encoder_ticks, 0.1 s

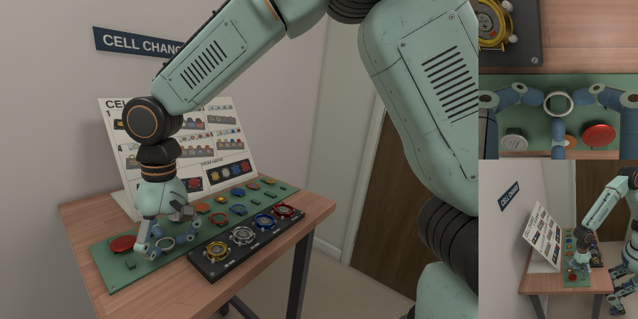R joints -32 16 105 -8 49 -23, 384 239 874, 1 0 -100, 51 86 1, 39, tips 0 -28 133, 24 13 132, -24 14 133. Torso joints 155. Base. Camera 27 396 1179, 67 -67 -31, -70 -71 3
1688,2228,3243,1958,2608,1782,39,0,-28,133,24,13,132,-24,14,133,155,0,0,2048

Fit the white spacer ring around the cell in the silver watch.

1688,2228,3243,1958,2608,1782,31,0,-23,133,20,12,132,-20,12,133,155,0,0,2048
